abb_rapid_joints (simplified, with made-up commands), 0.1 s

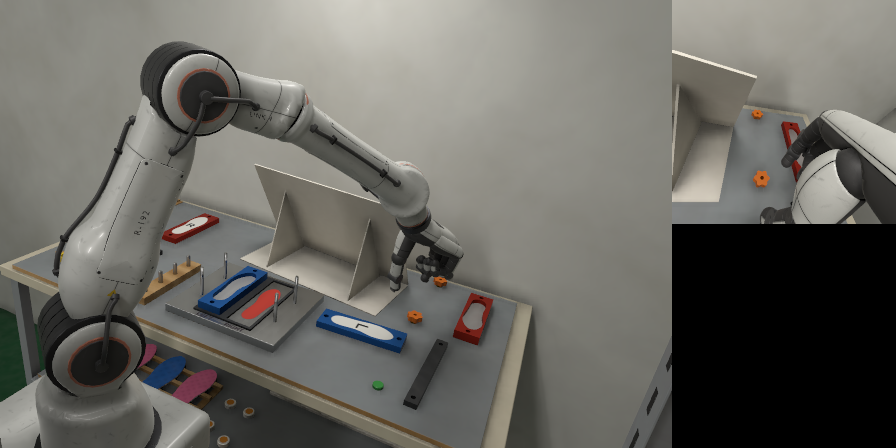R joints 32 16 104 15 27 -23, 644 -289 151, 10 14 -98, 86 -52 2, 41, tips 21 23 177, 21 110 178, 9 62 106, -14 57 93, -30 56 84. Torso joints 501. Base. Camera -344 -496 683, 85 34 -39, 42 -90 11
MoveAbsJ [32.4,15.9,103.7,15.5,27.4,-22.6], v10, fine, tool0;
g_MoveTo 41.2;
Set_thumb [21.2,23.3,176.5];
Set_index [21.3,109.9,177.9];
Set_middle [8.9,61.7,105.6];
Set_ring [-13.7,57.1,93.4];
Set_little [-30.1,55.5,84.3];
Set_torso [501.2];
Set_base [0.0,0.0,0.0];

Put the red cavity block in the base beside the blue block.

MoveAbsJ [31.0,18.8,100.0,0.6,24.9,0.6], v600, fine, tool0;
g_MoveTo 41.3;
Set_thumb [21.1,22.7,176.8];
Set_index [21.3,110.5,177.9];
Set_middle [8.9,61.5,105.3];
Set_ring [-13.7,57.1,93.3];
Set_little [-29.8,55.5,84.2];
Set_base [-0.1,0.0,0.0];
